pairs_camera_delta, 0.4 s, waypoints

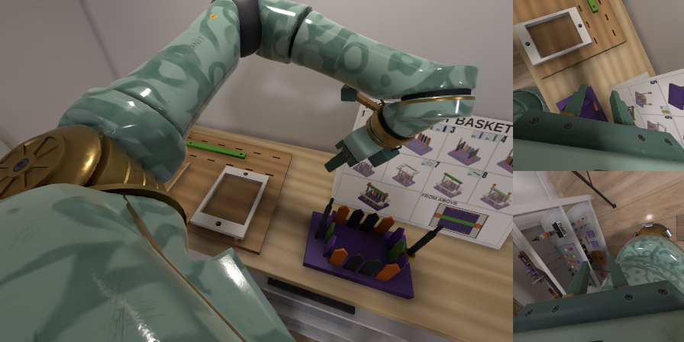R 241 770 418, 21 7 97, -37 93 1, 34. L 177 -21 473, -24 36 90, 83 -40 38, 44. Base. Head 54 47. Camera 1370, 0 -69 -73

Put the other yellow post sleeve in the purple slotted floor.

L: position x=-120 y=-59 z=+79 rotation rx=-0.6 ry=+12.0 rz=+13.5 | base forward=+0 left=+0 turn_left=+0.0
